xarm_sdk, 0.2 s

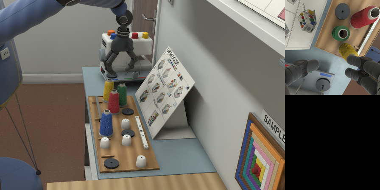R 684 1 152, -2 2 -100, -84 -54 1, 56, tips 0 -40 165, 15 39 167, -15 39 167. Base. Camera 785 -1751 905, 1 90 -45, 100 3 8
arm.set_servo_cartesian([683.7, 1.3, 151.6, 179.3, 1.5, -57.1])
arm.set_gripper_position(313)
arm.move_thumb(0.0, -39.8, 165.0)
arm.move_index(15.2, 38.8, 166.6)
arm.move_middle(-15.2, 38.9, 167.0)
base.move(0.0, 0.0, 0.0)

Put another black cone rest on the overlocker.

arm.set_servo_cartesian([697.6, -32.9, 152.0, 179.5, 1.2, -48.1])
arm.set_gripper_position(314)
arm.move_thumb(0.0, -39.1, 164.6)
arm.move_index(15.2, 38.6, 166.8)
arm.move_middle(-15.2, 38.8, 167.1)
base.move(0.0, 0.1, 0.0)
